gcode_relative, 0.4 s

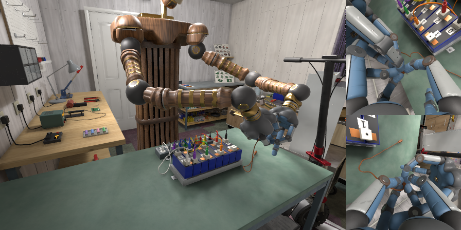R 785 151 201, -7 70 -71, 66 56 50, 6, tips 0 -12 178, 15 0 180, 0 14 179, -11 0 179. L 782 166 178, 7 -71 -70, -100 -8 -2, 6, tips 0 13 162, 115 0 177, -1 -13 161, -127 0 172. Base. Camera 1189 -501 529, -84 42 -33, 45 90 1

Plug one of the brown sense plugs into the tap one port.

T1 G91 G1 X0.0 Y0.0 Z0.0 A0.0 B0.0 C0.0 S0.0
T2 G91 G1 X0.0 Y0.0 Z0.0 A0.0 B0.0 C0.0 S10.2
T2 M100 (thumb) 0.0 9.8 5.3
T2 M100 (middle) -1.4 -13.2 7.4
T2 M100 (ring) 0.7 0.0 1.3
